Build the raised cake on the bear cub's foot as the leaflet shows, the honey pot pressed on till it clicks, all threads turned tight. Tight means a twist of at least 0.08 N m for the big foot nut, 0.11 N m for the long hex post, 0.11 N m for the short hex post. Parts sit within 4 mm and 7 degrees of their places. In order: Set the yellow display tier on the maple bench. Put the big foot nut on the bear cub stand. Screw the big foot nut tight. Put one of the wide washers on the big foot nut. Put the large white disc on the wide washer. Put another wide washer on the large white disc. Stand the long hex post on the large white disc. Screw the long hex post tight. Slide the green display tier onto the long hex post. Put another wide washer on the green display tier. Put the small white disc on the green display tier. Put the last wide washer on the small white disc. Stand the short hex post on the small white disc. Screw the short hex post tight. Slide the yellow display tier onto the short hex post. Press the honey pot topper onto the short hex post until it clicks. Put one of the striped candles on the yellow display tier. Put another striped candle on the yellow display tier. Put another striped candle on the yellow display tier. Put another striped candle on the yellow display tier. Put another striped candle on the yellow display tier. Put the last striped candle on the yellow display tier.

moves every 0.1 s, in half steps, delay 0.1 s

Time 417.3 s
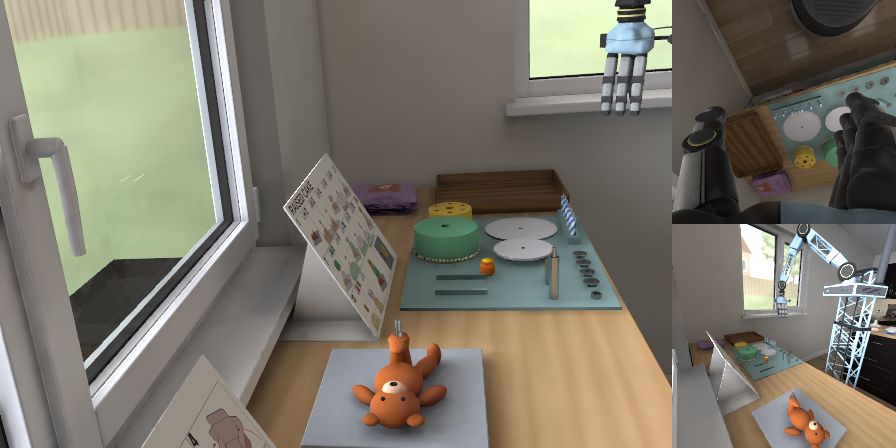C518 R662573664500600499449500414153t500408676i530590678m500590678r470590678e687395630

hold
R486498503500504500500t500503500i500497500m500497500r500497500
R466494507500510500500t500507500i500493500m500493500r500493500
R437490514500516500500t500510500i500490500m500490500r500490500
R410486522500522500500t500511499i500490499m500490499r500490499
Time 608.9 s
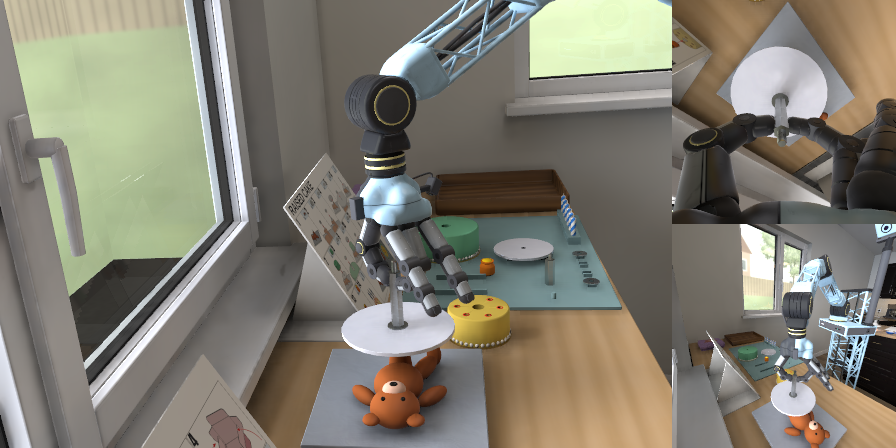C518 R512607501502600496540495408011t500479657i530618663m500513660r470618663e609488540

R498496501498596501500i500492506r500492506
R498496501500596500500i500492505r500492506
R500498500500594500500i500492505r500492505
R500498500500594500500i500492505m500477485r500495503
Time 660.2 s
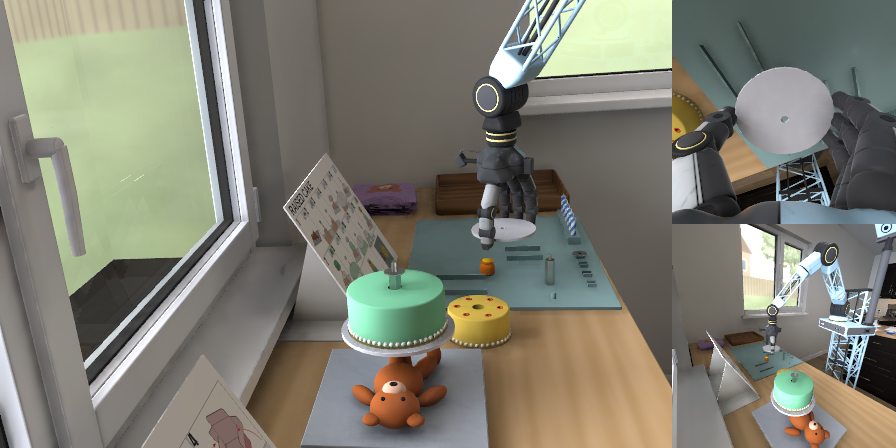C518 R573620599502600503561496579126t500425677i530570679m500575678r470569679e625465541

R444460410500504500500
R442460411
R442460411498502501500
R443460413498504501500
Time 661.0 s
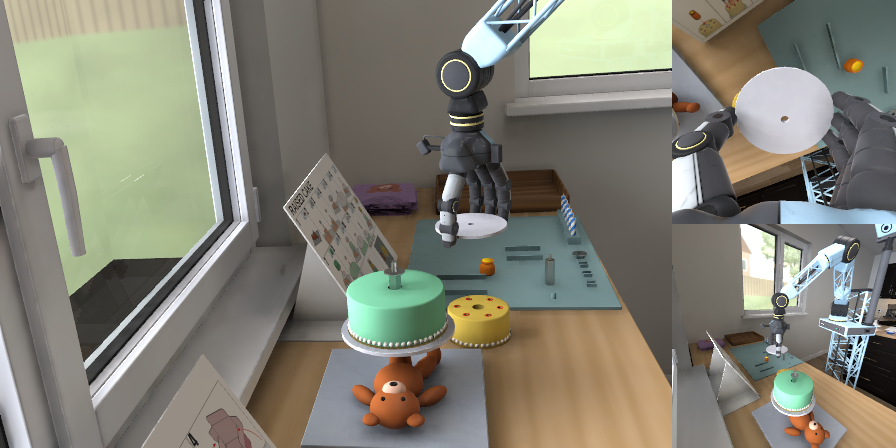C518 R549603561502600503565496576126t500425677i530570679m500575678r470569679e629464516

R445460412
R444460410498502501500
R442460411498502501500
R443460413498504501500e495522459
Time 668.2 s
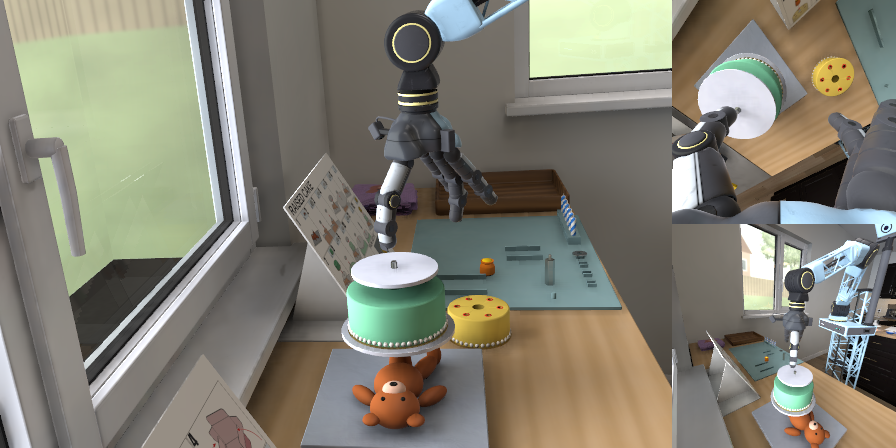C518 R529587521500600501580499560123t500424677i530622659m500570678r470625657e632468498

R577518584501518497500t500506499m500489500
R577526584501518497500t500507499m500488500
R577532582501516497500t500508499m500488500e512482515
R576536580501516497500t500509500m500488500e508486516
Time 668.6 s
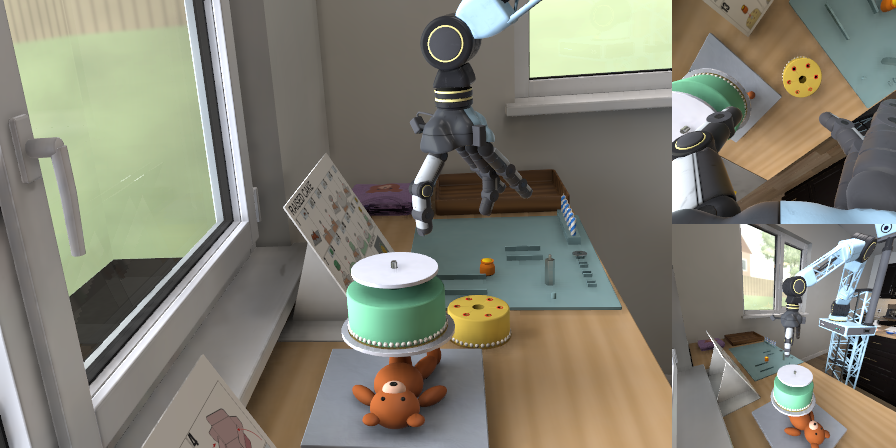C518 R545591539502600501587498549102t500432676i530622659m500557678r470625657e637461503

R575540576501516497500t500509500m500489495
R573540579501518497500t500509500m500489490
R573540579502518499500t500510500m500489486
R575542578502516499500t500510500m500490486
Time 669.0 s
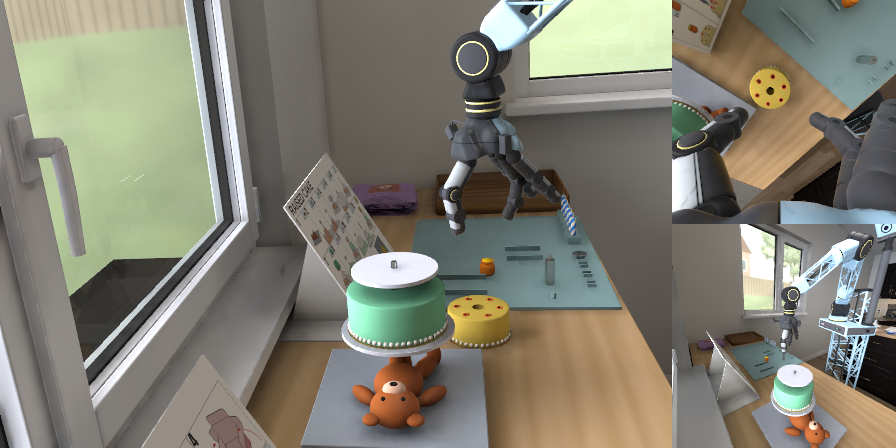C518 R561600555503600501592497538077t500441676i530622659m500541671r470625657e637458509

R575542578501516497500t500510499m500496492
R573542579501518497500t500510495m500496496
R573542579502516499500t500511490
R573542579500516500500t500511485m500497499
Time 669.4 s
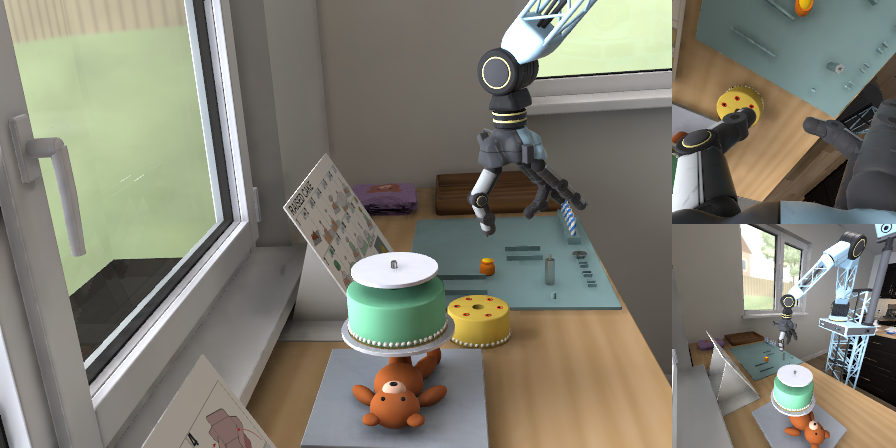C518 R576608571503600501596496527058t500453674i530622659m500534661r470625657e635458517

R574540581500516500500t500510486
R574540581501518497500t500506495i500502498m500497499
R575542578501518497500t500499504i500499500m500494498r500497502
R575542576500516500500t500496502i500502498m500501500r500499500
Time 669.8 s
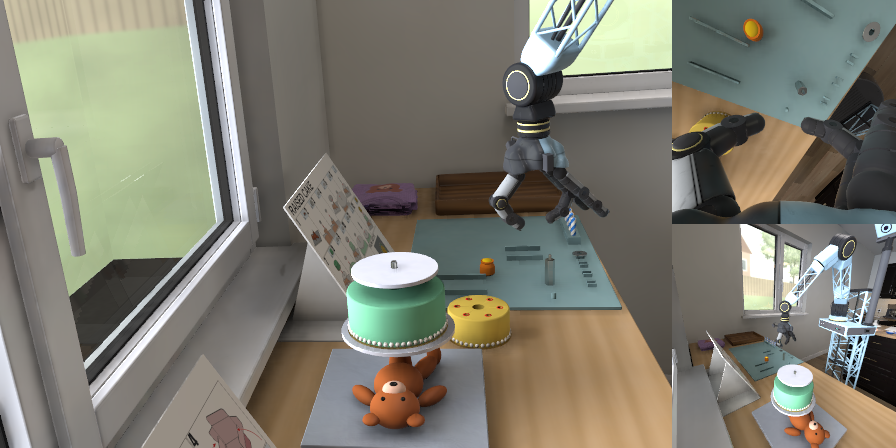C518 R591617588504600501599496515043t500465660i530622659m500531660r470625657e631459529

R573542579500516500500t500500497m500502501r500500499
R576540580502516499500t500504495m500503501r500502498
R575542578502518499500t500501499m500498499r500501500e482520571
R575542578500518500500t500499499m500501500r500501500
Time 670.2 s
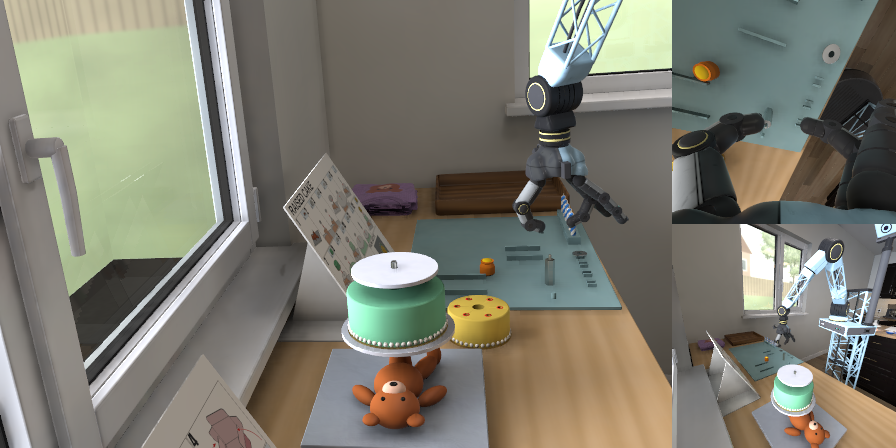C518 R606626604504600500600496504044t500464659i530621660m500531660r470624657e628462545

R573542577499516498500m500499500
R567544573499514498500t500502498i500502498m500497499r500498502
R547546550502510499500t500504499i500498501m500493498r500494505
R525544527502506499500t500506498i500494505m500491497r500490508
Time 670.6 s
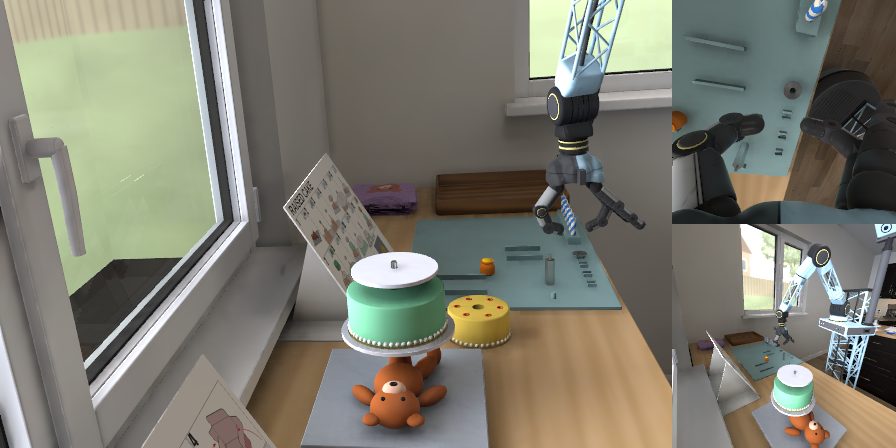C518 R621635619505600499600495493042t500464658i530620661m500529659r470624657e626467562

R509528507t500501500i500503497m500504501r500501498
R503510501i500510491
Ri500510491r500507494
Ri500509492m500503501
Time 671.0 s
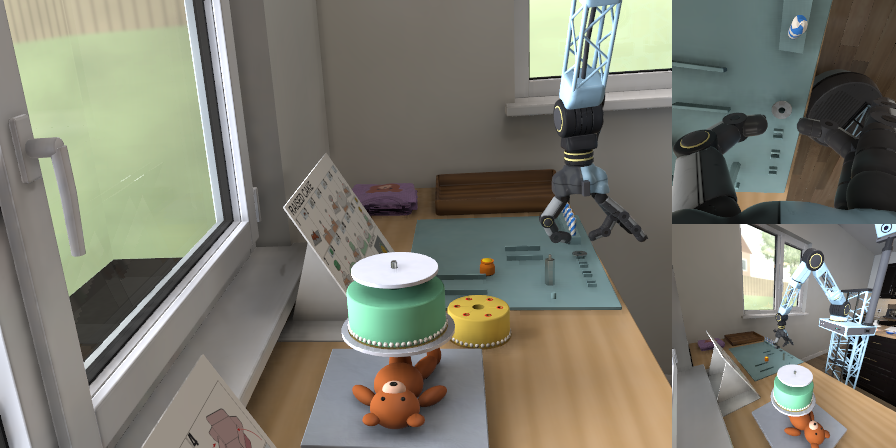C518 R623640621505600500599495491040t500467658i530619662m500530659r470622658e624470565

Ri500505496
Ri500505496
R500500500i500502498
hold
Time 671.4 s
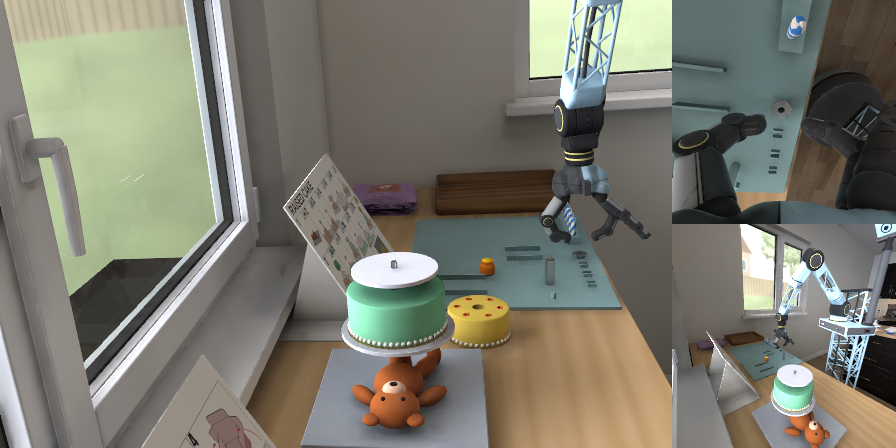C518 R623640621505600500599495491043t500466658i530625657m500531660r470625657e624470565

Ri500501499
hold
R500502500
R500514500
R498528501
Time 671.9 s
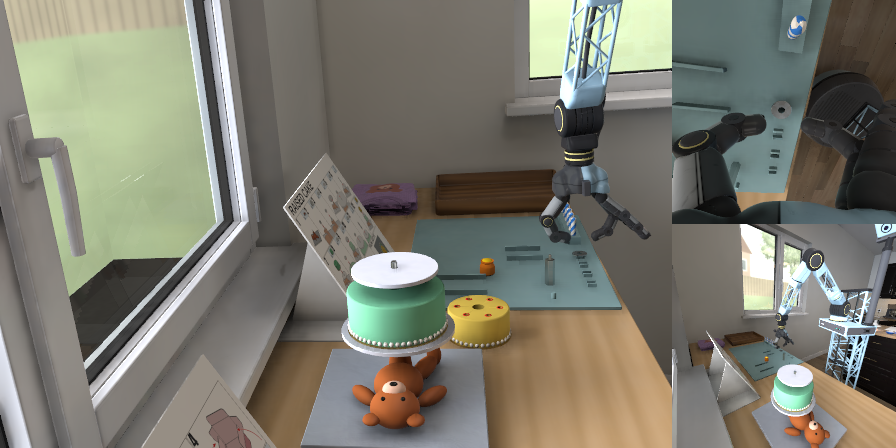C518 R622640621505600500599495491043t500466658i530623658m500531660r470625657e624470566

R498534501
R498532501
R500524500
R500516500
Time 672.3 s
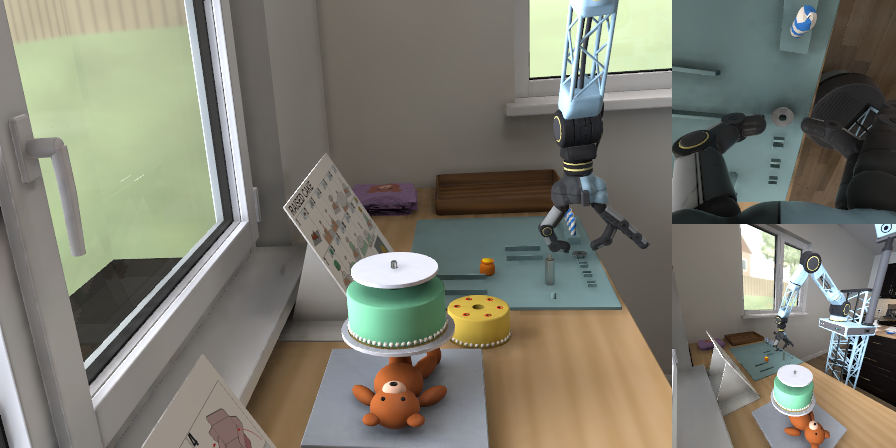C518 R622647621505600500599495491043t500466658i530623658m500531660r470625657e622475569

hold
R500500500
hold
hold
R500500500
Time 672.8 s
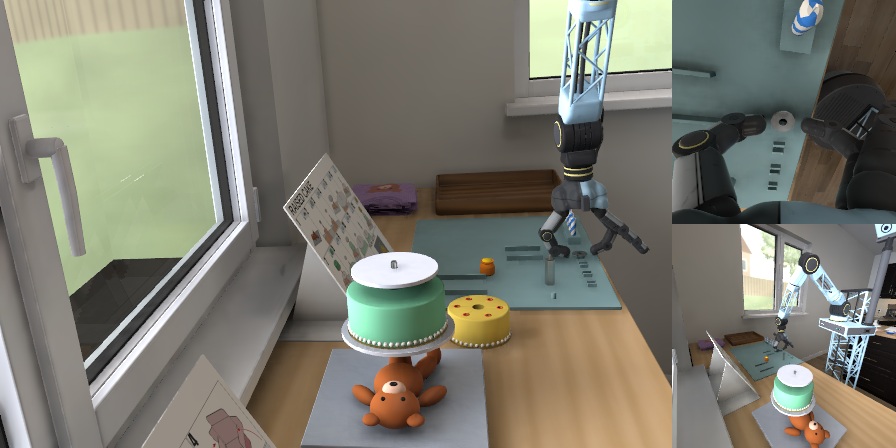C518 R622648621505600500599495491043t500466658i530623658m500531660r470625657e622475570

hold
hold
R499502498
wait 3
Rt500505500i500501499m500497500
Rt500508500m500493500
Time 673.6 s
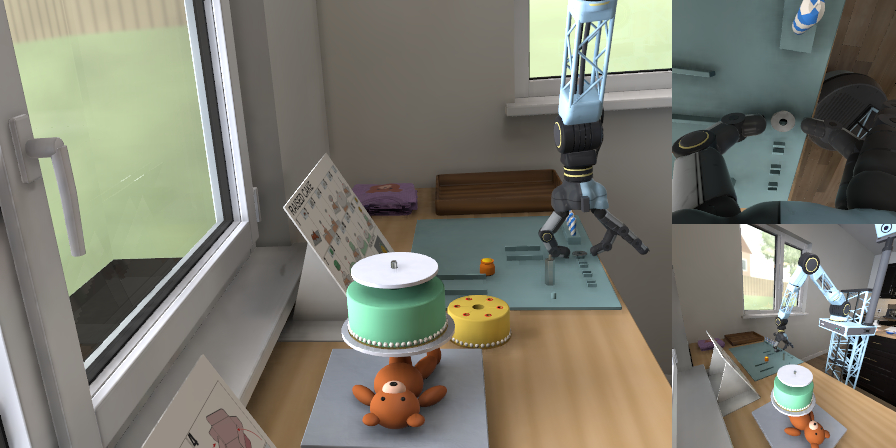C518 R622649621505600500599495491042t500466658i530623658m500531660r470625657e621475570

Rt500511500m500490500
Rt500504500m500496500
Rt500500499i500500499m500498499r500497503
Rt500500499i500496503m500497498r500493506
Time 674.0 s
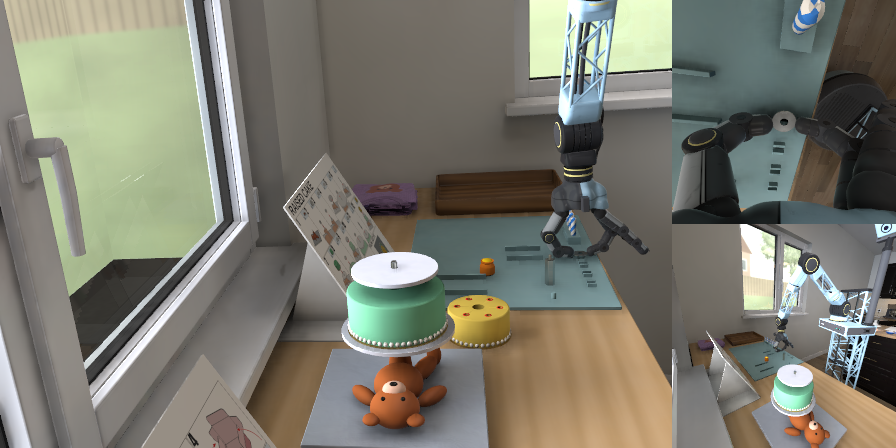C518 R622649621505600500599495491028t500473658i530622660m500525660r470624657e621475570

Ri500494505r500493506
Rt500502499i500495504m500496499r500492506
Rt500503499i500497502r500492506
Ri500498501r500492506
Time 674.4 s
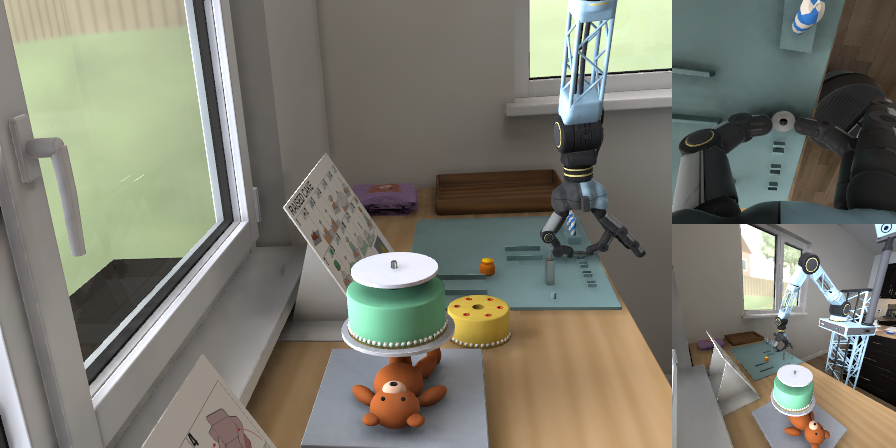C518 R622649621505600500599495491026t500474657i530612667m500523659r470615664e621475570

Ri500499500m500497499r500492505
R500496500r500492505
R500488500m500496499r500492505
R497474499t500503500i500505497r500492504
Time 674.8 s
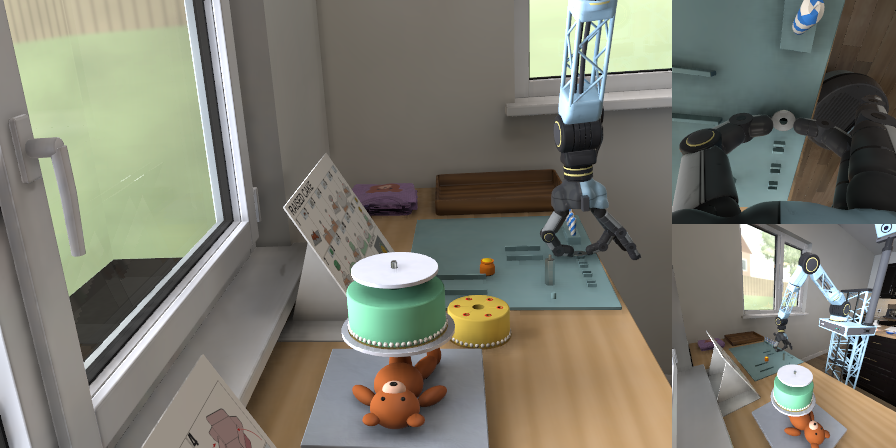C518 R622648621505600500599495491023t500475657i530606672m500521658r470606671e622475570

R493460494500496500500
R478452476500488500500m500497499
R453452450500476500500t500503499m500496499
R435454431500466500500
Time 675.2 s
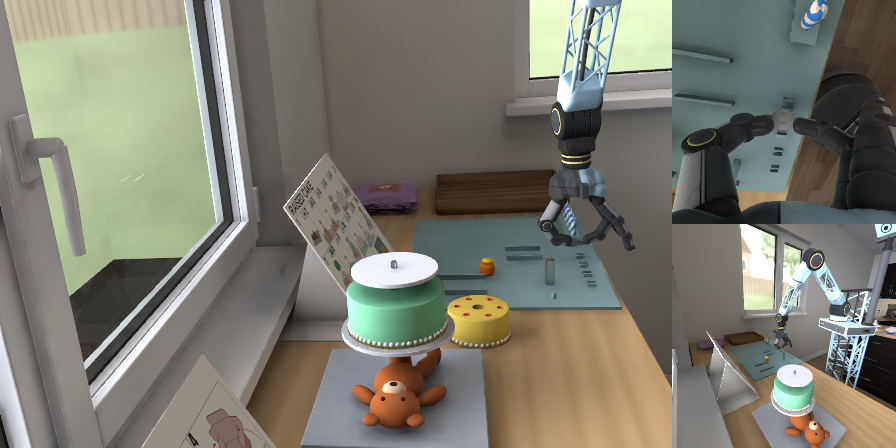C518 R617639616504600500600496500023t500475658i530609669m500521659r470600673e624468560

R427456421500462500500
R427458421500462500500
R425458422499462503500
R424460420499462503500
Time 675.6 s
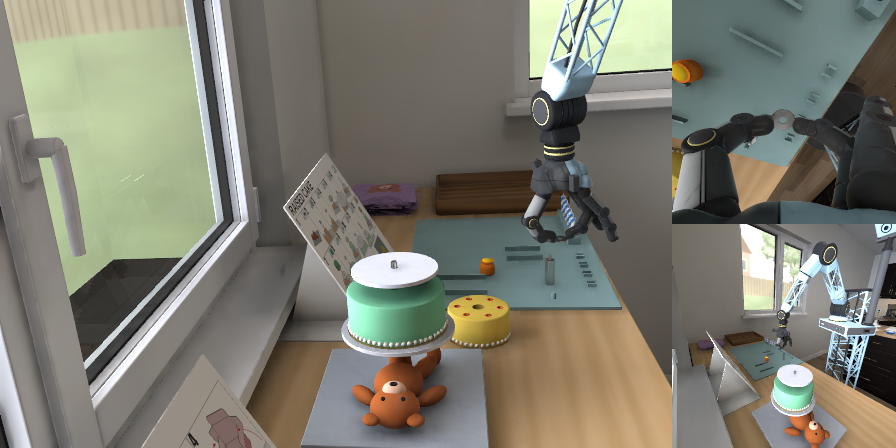C518 R602630600504600501596496527023t500475658i530610669m500521659r470600673e627463543

R426460419498462501500
R426462419500462500500
R424462420500462500500
R425462422498462501500
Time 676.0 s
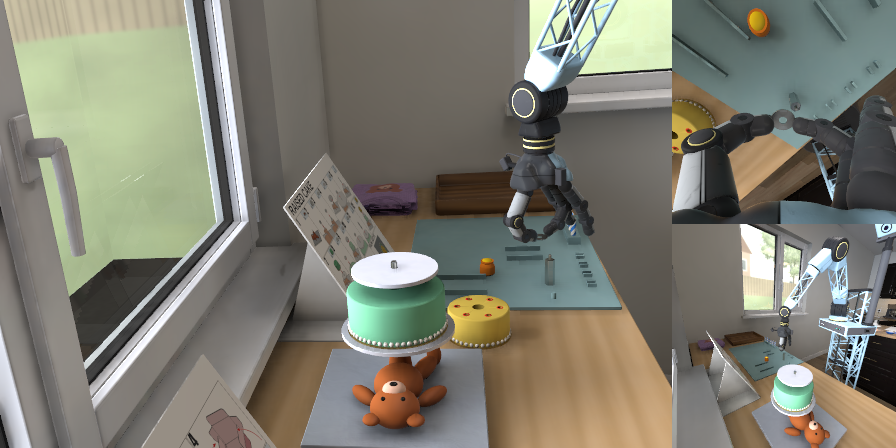C518 R587622583503600502585496552023t500475658i530610669m500521659r470600673e631459530

R427462421498462501500e514494452
R425462422499462503500e512496454
R424460420499462503500
R425460422498462501500
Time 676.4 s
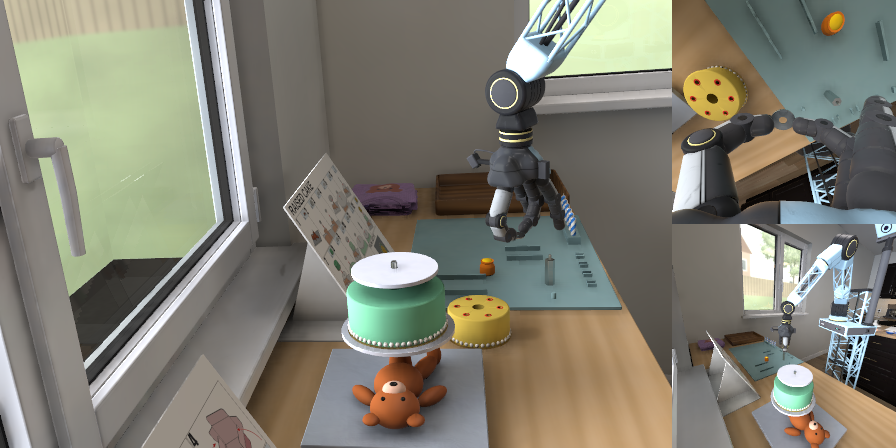C518 R571613567502600502568497574023t500475658i530610669m500521659r470600673e634458520

R427462421498462501500
R424462420498462501500
R425460422498462501500
R425462422498462501500
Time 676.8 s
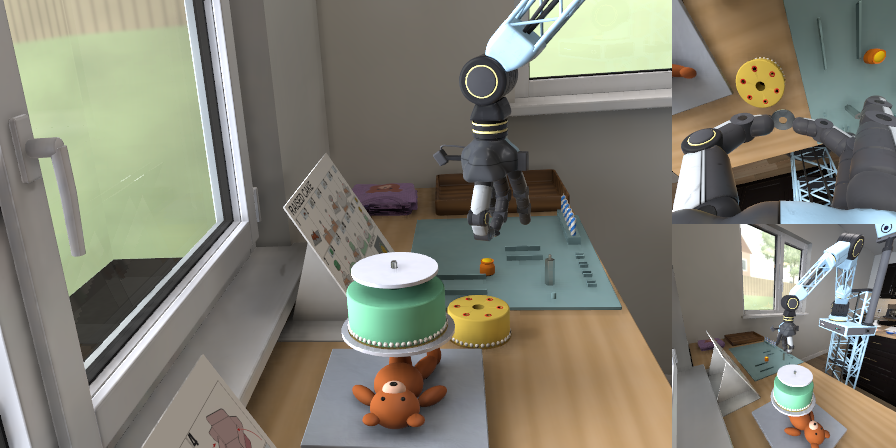C518 R556605550501600502545498589022t500475658i530610669m500521659r470600673e634459515

R427462421499462503500
R427462421499462503500
R427460421498462501500
R425460422498462501500
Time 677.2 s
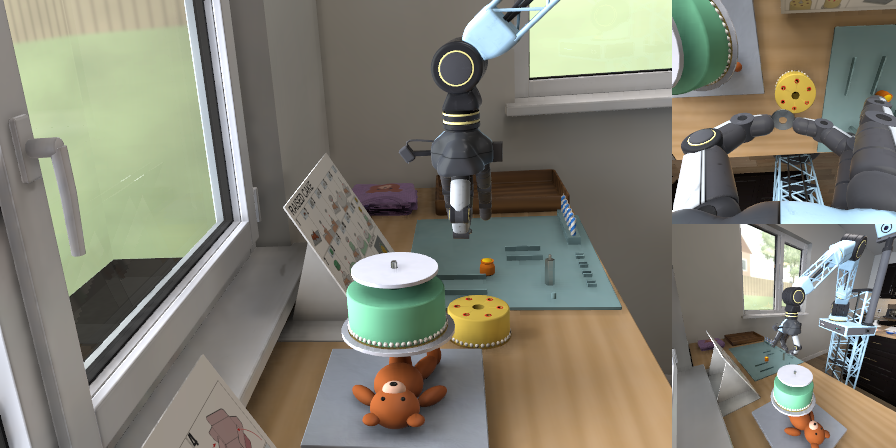C518 R540597534500600502519498598022t500475658i530610669m500521659r470600673e633462511

R425462422498462501500
R425462422498462501500
R425462422498462501500
R427462421498462501500
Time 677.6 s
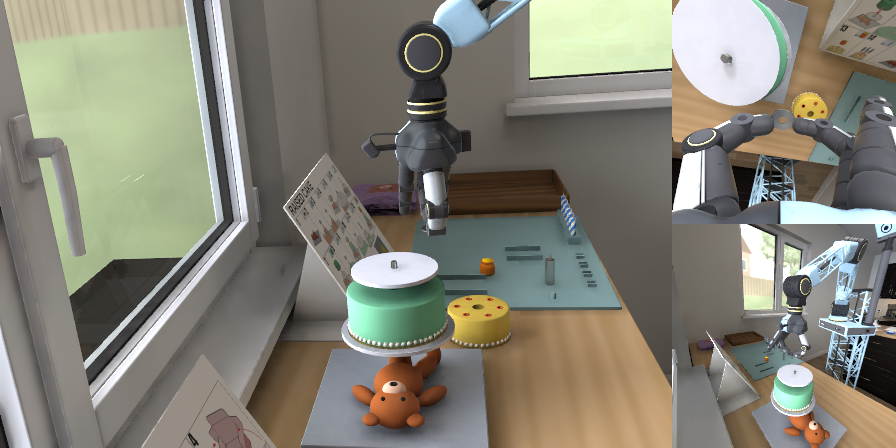C518 R525589517500600501491499600022t500475658i530610669m500521659r470600673e628468509

R427462423498462501500
R439478436498468501500
R458508458498478501500
R479522478
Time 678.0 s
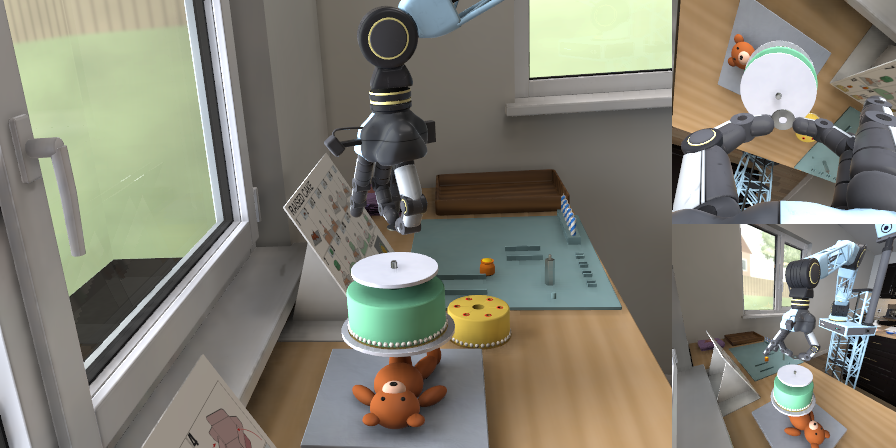C518 R512586504501600501469500595022t500475658i530610669m500521659r470600673e621477507

R491514493499496503500
hold
hold
hold
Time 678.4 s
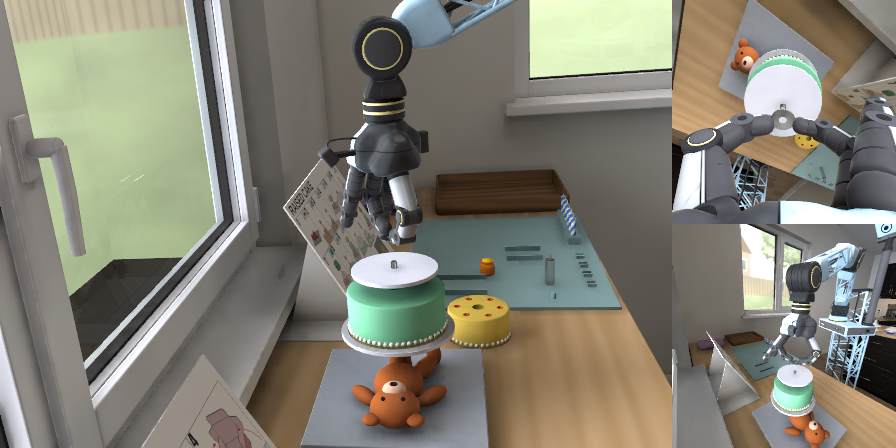C518 R511587502500600500467500594022t500475658i530610669m500521659r470600673e620478507

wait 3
R503512501497500499500e496506495
R503526501
R503534501497500499500
R503532501
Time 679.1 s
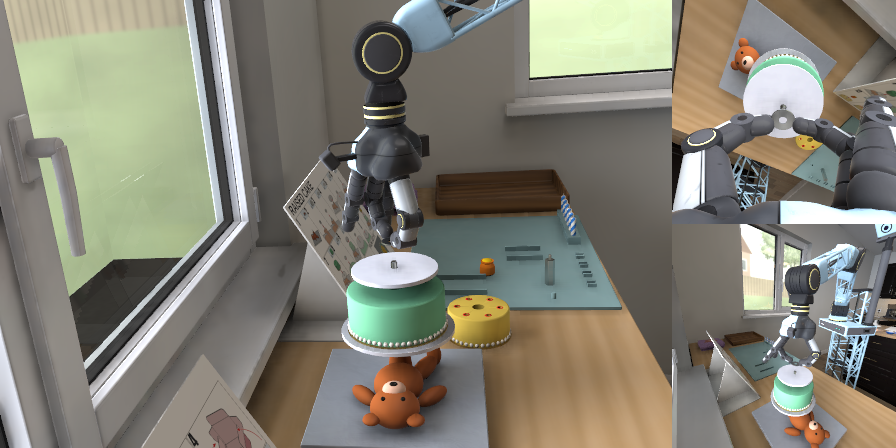C518 R511591502500600499467501594022t500475658i530610669m500521659r470600673e619480506

R501526502
R501524502
R500520500
R503514501
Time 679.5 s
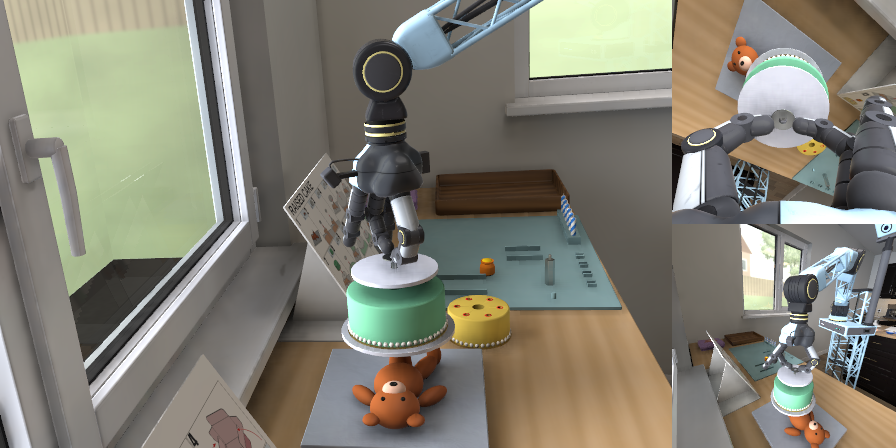C518 R512597503501600499467502594022t500475658i530610669m500521659r470600673e618482506

R500510500
R500510500
hold
hold
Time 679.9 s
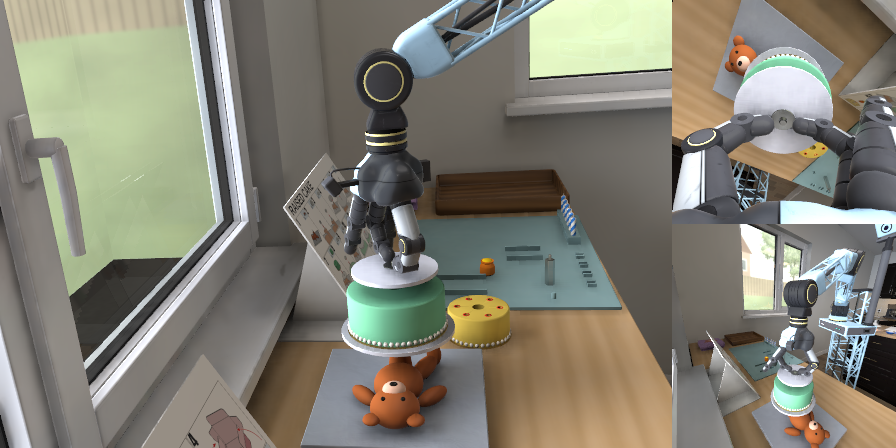C518 R512599503501600499467501594023t500475658i530610669m500521659r470600673e617483506

hold
hold
R500500500t500502499i500501500m500498499
Rt500499500m500499500
Rm500501500
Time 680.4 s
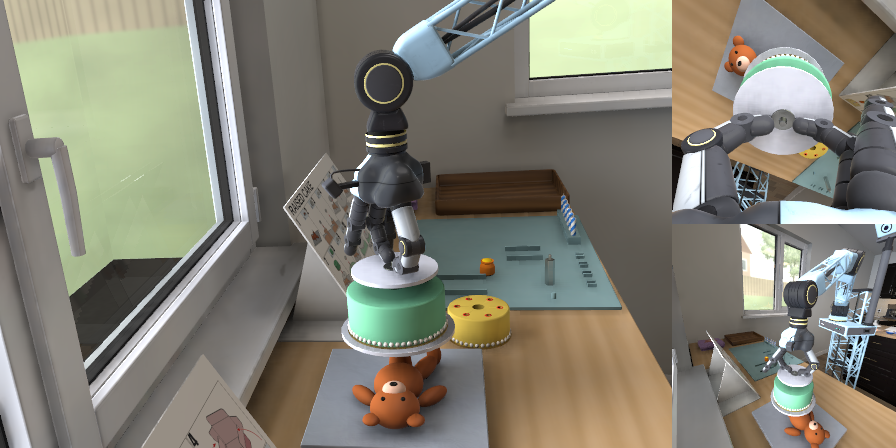C518 R512599503500600499467501594023t500475658i530609669m500521659r470600673e617483506

Ri500500501
Rt500498500i500498502m500502500
Rt500498500i500499501m500503500
Rt500493500i500501499m500507500r500502499
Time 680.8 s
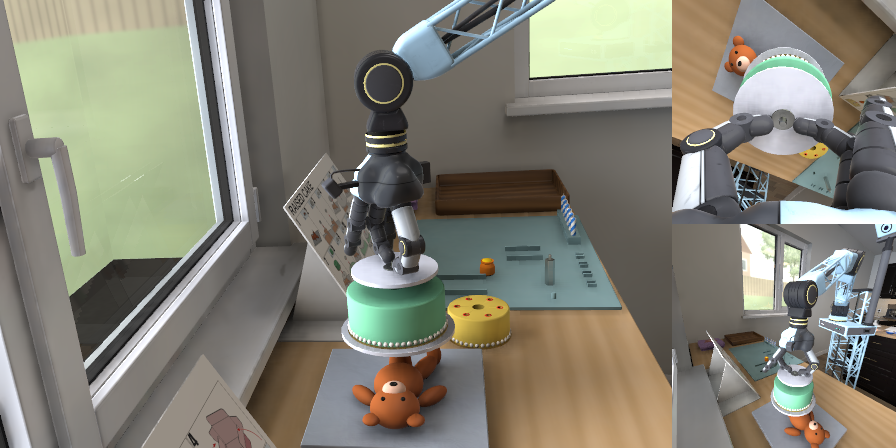C518 R512599503500600499467501594025t500474658i530608670m500522659r470600673e617483506

Rt500490502i500509494m500510501r500512493
Rt500490502i500511492m500510501r500515491
Rt500492501i500509493m500508501r500515490
Ri500506495m500506501r500512492
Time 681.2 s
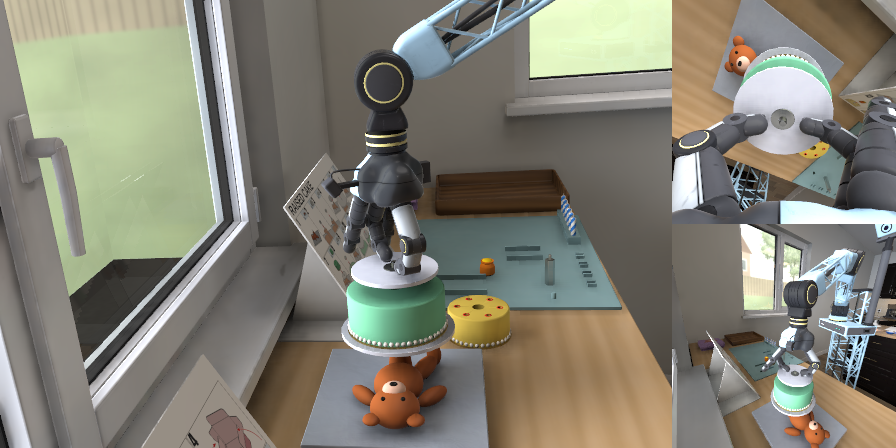C518 R512599503500600499467502594043t500465658i530617664m500532659r470613666e617483506

Rt500497501i500507494m500498500r500511492
Rt500501501i500500499m500493499r500501500
Ri500495504r500492506
Ri500492506r500492506
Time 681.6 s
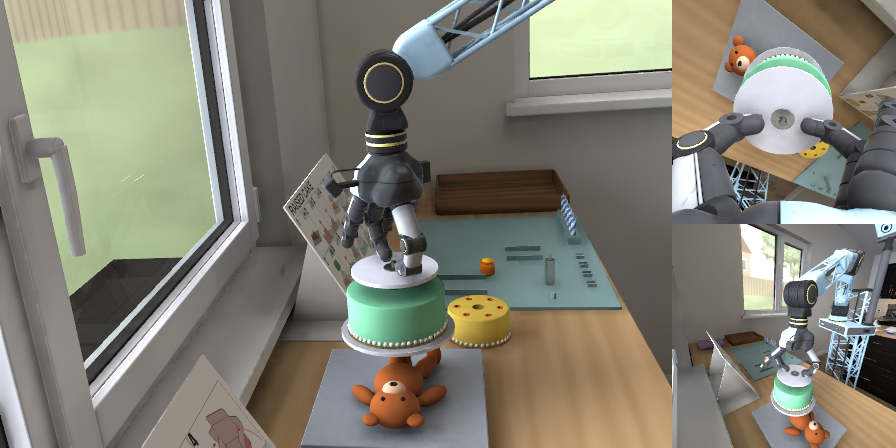C518 R512599503500600499467502594041t500464659i530618662m500528659r470619662e617483506

Rt500503498i500492506r500492506
Ri500492505m500498500r500492505
Ri500492505m500499500r500492505
Rt500501500i500514489m500504501r500513490
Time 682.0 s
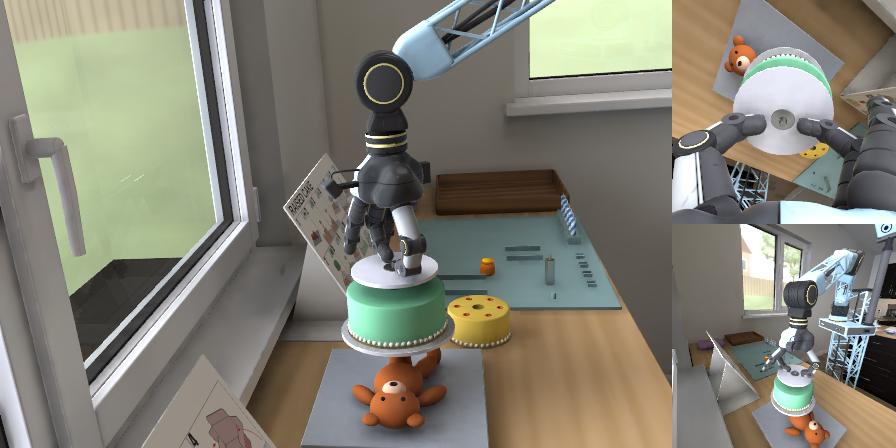C518 R512599503501600499467502594036t500466657i530609669m500526658r470608669e617483506

Ri500515489m500505502r500515489
R503490503i500514489r500514489
R507472506500498500500m500503501
R521464522500490500500i500502498
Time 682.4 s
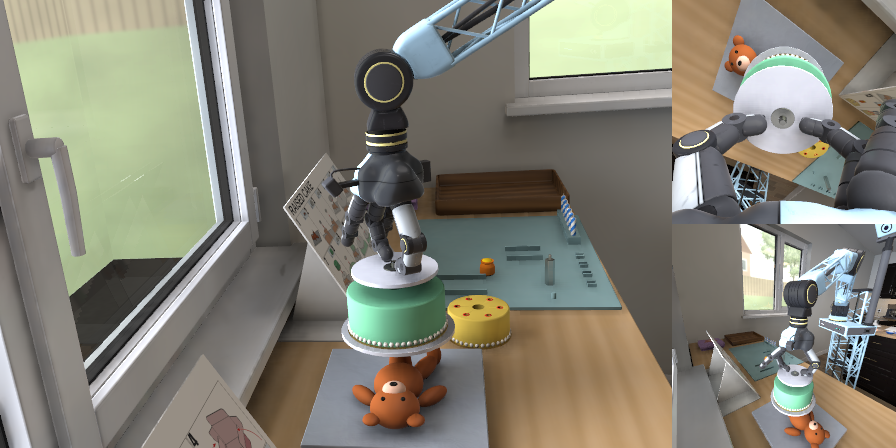C518 R512597503500600499467502594040t500467658i530623658m500530660r470623658e618481506

R546476547502476499500
R565494567502466499500r500501499
R573504572502462499500
R573512572503462501500
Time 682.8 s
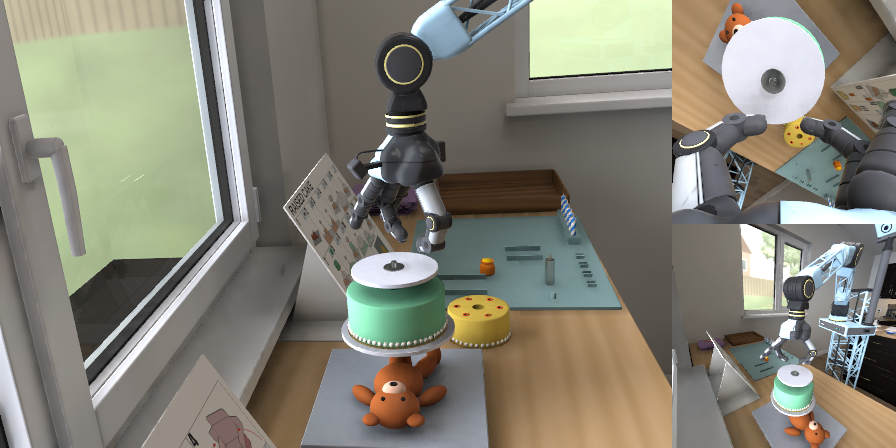C518 R523594515500600500447501585041t500467658i530624657m500531660r470624657e625469513

R573520572503462501500
R573524572502462499500
R574528574502462499500
R572530575502462499500
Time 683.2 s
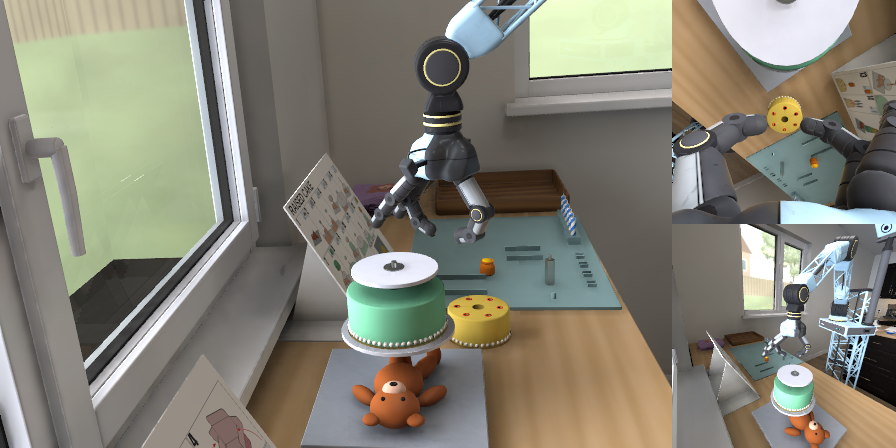C518 R538599530499600501426499567041t500467658i530624657m500531660r470625657e631460522

R572532575501462502500
R572532575501462502500
R574532574503462501500
R573530573502462499500
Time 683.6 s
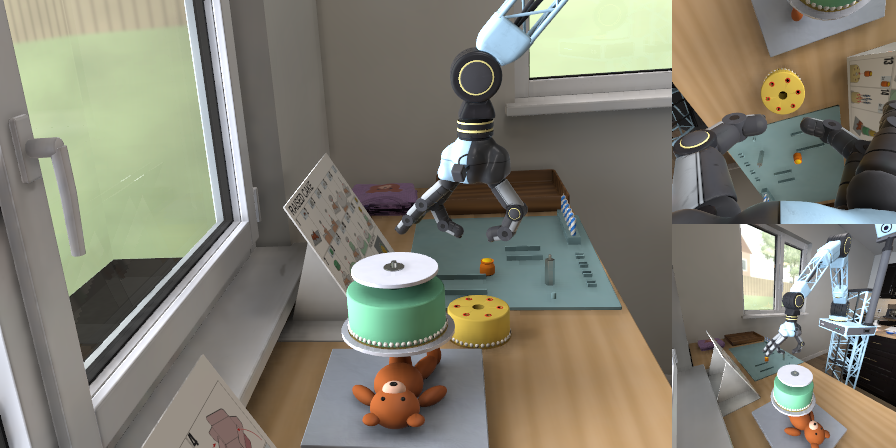C518 R553606546498600501410497543041t500467658i530624657m500531660r470625657e636454534

R573532572500462500500
R572532575501462502500
R574532574501464502500
R574532574500464500500
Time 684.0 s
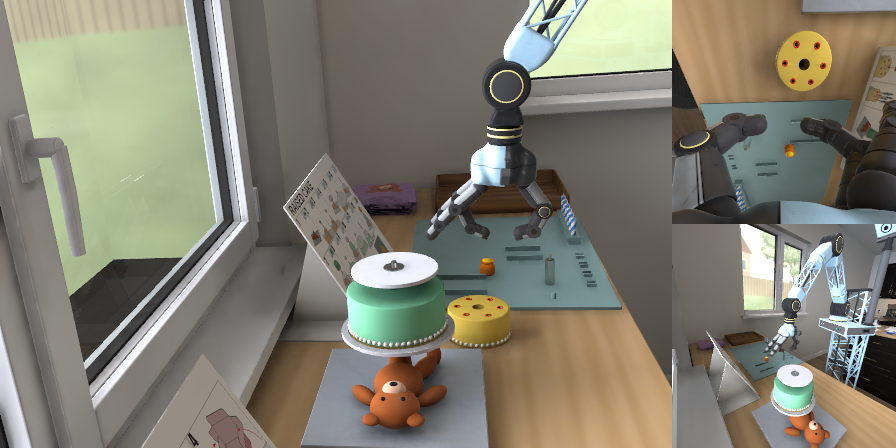C518 R568613561496600501402496517041t500467658i530624657m500531660r470625657e640451547

R572532575500462500500
R572530575501462502500
R574530574501462502500
R573532572500464500500
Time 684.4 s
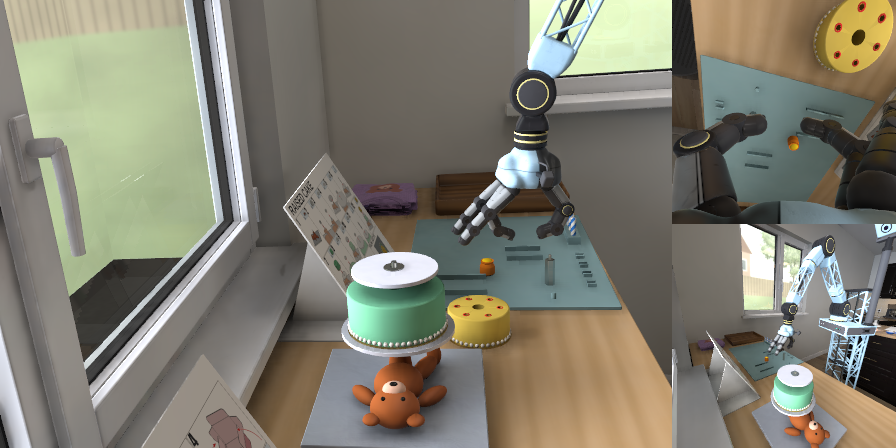C518 R583619576495600500401495489041t500467658i530624657m500531660r470625657e644450562

R571536573500464500500
R557540557500470500500
R535542536500482500500
R515536516
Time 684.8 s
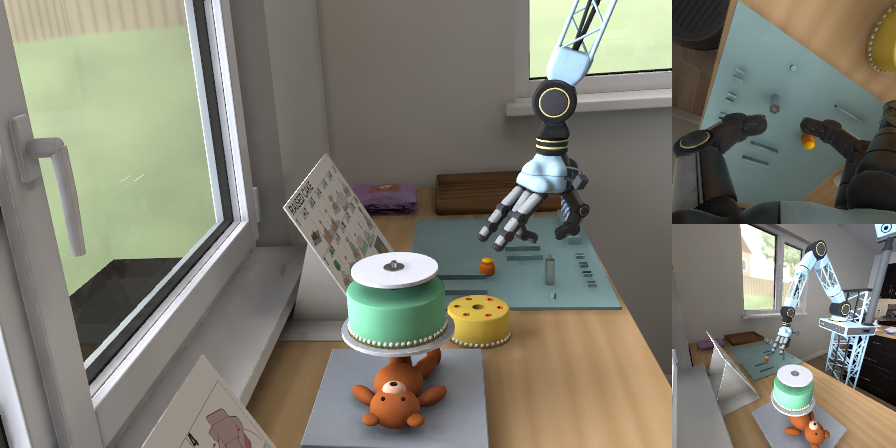C518 R595627588495600498405495468041t500467658i530624657m500531660r470625657e646453576

R503518503500498500500
hold
R502498499
hold
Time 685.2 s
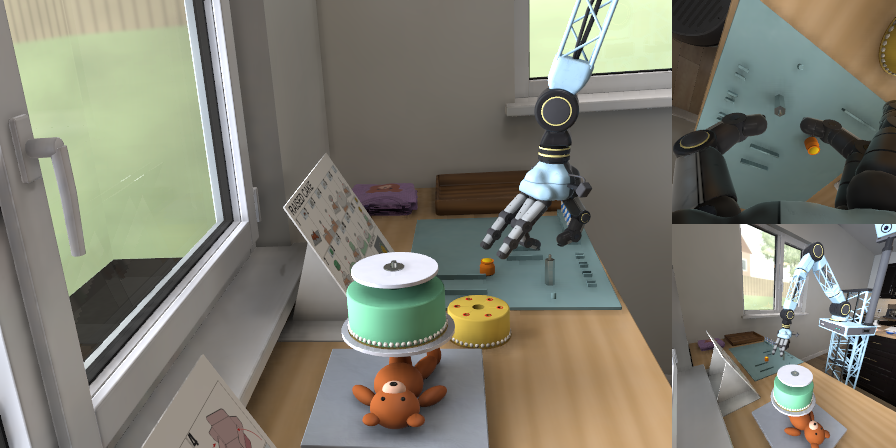C518 R595629588495600498406495467041t500467658i530624657m500531660r470625657e645455578

hold
R500500500
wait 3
R501514502500496500500t500504500m500497500
R501530504500494500500t500506500m500495500
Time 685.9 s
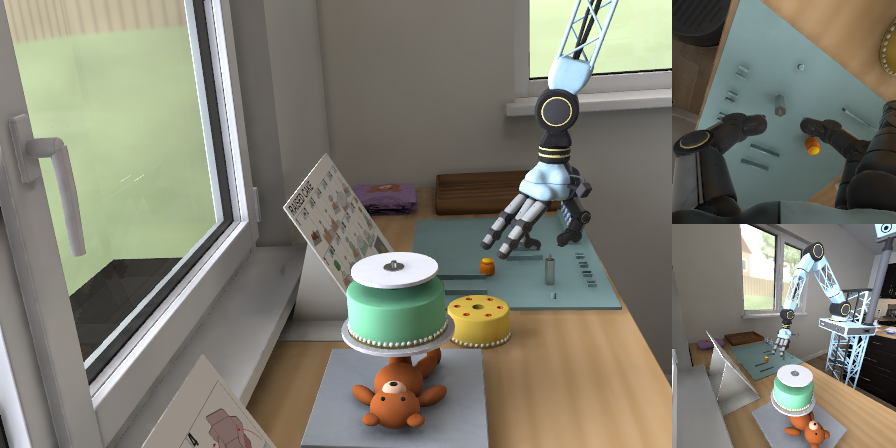C518 R595630588495600498406495467041t500467658i530624657m500531660r470625657e644455578

R501540504
R501540502m500495500
R500538500t500503500m500496500
R500534500
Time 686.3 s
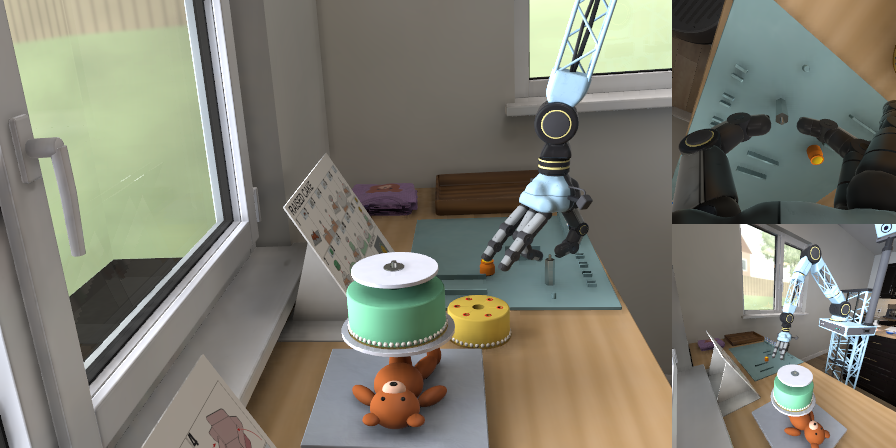C518 R595638589495600498406495465030t500472658i530624657m500525660r470625657e639461581

R500524500t500499500r500499501
R500514500t500501499i500495505m500495498r500495505
R500506500t500501500i500501500m500500501r500500501
Ri500499501m500498499r500499500
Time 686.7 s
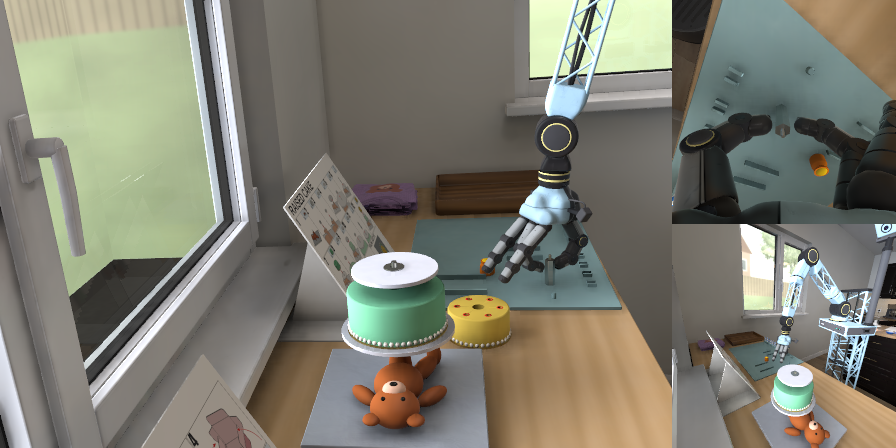C518 R595642589495600498406495465025t500473658i530623658m500521659r470623658e636464582

Ri500502498m500502501r500502498
Rt500501500r500503497
Rt500502500m500499501r500504496
Rt500505500m500495500
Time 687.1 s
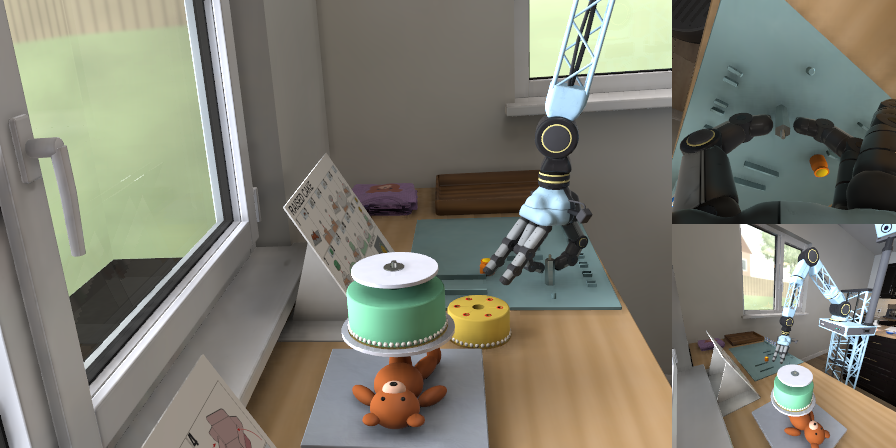C518 R595642589495600498406495465025t500474658i530622660m500522660r470622660e636464582

Rt500505500m500495500r500503497
Rt500505500m500495500
Rt500504500m500495500
Rt500498500m500495500
